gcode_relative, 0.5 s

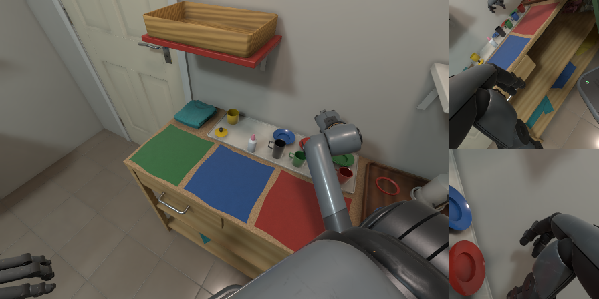R 403 -602 127, 10 -59 -80, 88 -32 34, 60, tips 12 5 123, 27 90 125, 6 72 108, -14 43 57. L 311 280 183, 1 0 -100, -17 99 0, 96, tips 17 13 122, 29 -106 123, 6 -107 125, -18 -107 121. Base. Head -28 48. Camera 119 -37 604, 59 -31 -74, -47 -88 0

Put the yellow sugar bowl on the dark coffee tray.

T1 G91 G1 X75.9 Y48.4 Z-18.8 A-4.0 B9.9 C-3.7 S61.8
T1 M100 (middle) 0.0 2.9 3.9
